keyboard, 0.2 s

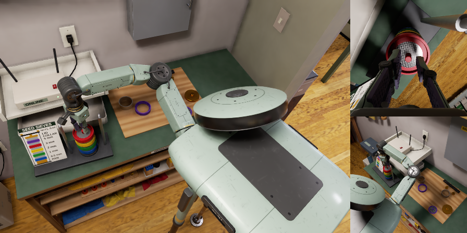R -302 968 625, 0 100 0, 83 0 -56, 26. Base. Camera 1975, 8 80 59, 99 -11 0

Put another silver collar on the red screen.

> d11 r12 s8 z40
